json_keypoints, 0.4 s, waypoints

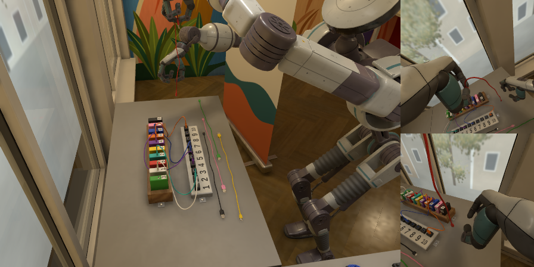R 745 -361 172, -4 53 -85, 99 14 5, 10, tips 24 37 133, 26 79 135, 9 54 93. L 719 -240 494, 0 0 -100, -100 0 0, 0, tips 24 -45 133, 28 -67 136, 9 -56 78. Base. Camera 811 942 880, -12 -78 -61, -99 15 0
{"right": {"points": [749.0, -424.2, 274.2, 730.1, -363.2, 171.5, 759.5, -359.1, 172.8], "thumb": [24.1, 36.8, 133.3], "index": [26.1, 79.4, 135.3], "middle": [8.9, 54.3, 92.6]}, "left": {"points": [718.5, -240.1, 613.7, 708.7, -239.9, 493.7, 728.7, -240.0, 493.8], "thumb": [24.3, -45.1, 133.0], "index": [27.6, -67.3, 135.5], "middle": [8.8, -56.1, 78.4]}, "base": [0.0, 0.0, 0.000]}

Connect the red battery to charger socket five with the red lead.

{"right": {"points": [753.2, -409.9, 249.3, 735.0, -366.3, 138.0, 764.6, -360.9, 139.4], "thumb": [24.1, 35.8, 133.6], "middle": [8.9, 53.8, 92.3]}, "left": {"points": [718.7, -239.8, 613.6, 708.9, -239.7, 493.6, 728.9, -239.8, 493.6], "thumb": [28.0, -67.1, 119.8], "index": [32.5, -45.4, 120.2], "middle": [8.8, -56.2, 78.3]}, "base": [0.0, -0.1, 0.000]}
